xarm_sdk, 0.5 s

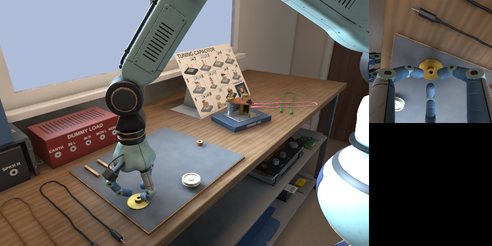R 373 368 831, 0 0 -100, 99 -11 0, 30, tips 0 -23 132, 20 12 132, -20 12 133. Base. Camera -57 641 1234, 64 -65 -40, -72 -69 -3
arm.set_servo_cartesian([373.1, 368.0, 830.6, -179.9, 0.2, 83.4])
arm.set_gripper_position(181)
arm.move_thumb(0.0, -23.0, 132.2)
arm.move_index(20.2, 11.6, 132.4)
arm.move_middle(-20.0, 11.6, 132.7)
base.move(0.0, 0.0, 0.0)

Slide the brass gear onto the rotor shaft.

arm.set_servo_cartesian([372.6, 368.7, 812.5, -180.0, 0.1, 83.4])
arm.move_index(19.8, 11.9, 132.6)
arm.move_middle(-20.1, 11.8, 133.0)
base.move(-0.1, 0.0, 0.0)
